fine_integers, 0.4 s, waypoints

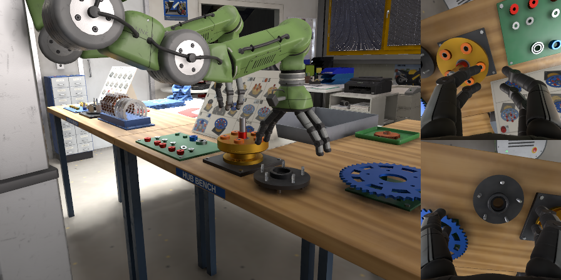R 446 -275 956, 0 -1 -100, 1 100 -1, 126, tips 18 -85 140, 18 85 140, -18 85 140, -18 -85 140. L 552 13 1023, 0 0 -100, 45 89 0, 37, tips 18 27 147, 18 -26 147, -18 -27 147, -18 26 147. Base. Camera -272 -695 1183, 70 67 -25, 69 -72 -3
44564,-27500,95592,-168,-31405,199,12610,1842,-8514,13969,1842,8495,13989,-1842,8495,13989,-1842,-8497,13988,55188,1305,102272,-7202,-30540,30,3714,1835,2678,14666,1842,-2636,14685,-1842,-2658,14663,-1842,2586,14694,0,0,0

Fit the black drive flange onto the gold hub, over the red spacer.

43573,-25366,93002,-161,-31441,82,12610,1842,-8477,13980,1842,8501,14026,-1842,8501,14026,-1842,-8502,14026,57712,14087,97655,-5622,-30898,-22,3652,1835,2614,14663,1842,-2615,14685,-1842,-2585,14654,-1842,2601,14691,-6,-4,-2
